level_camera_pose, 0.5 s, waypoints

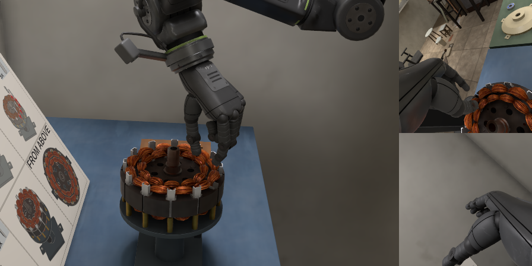R -156 182 996, -63 -12 -77, -77 -5 64, 81, tips 13 -10 103, 18 89 104, 3 90 105, -11 90 102, -24 88 86. L 31 370 657, -3 100 4, -77 -5 64, 11, tips 13 -23 105, 13 -56 105, 5 -37 62, -8 -34 55, -18 -32 50. Base. Camera 572, 3 46 89, 100 -6 0
R461546499437488423423495564081t500500500i500500500m500500500r500500500l500500500 L508593414497600504423495564011t500500500i500500500m500500500r500500500l500500500 B500500500

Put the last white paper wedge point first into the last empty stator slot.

L508593439479598501404480482010t499500500l501499500 B501501500
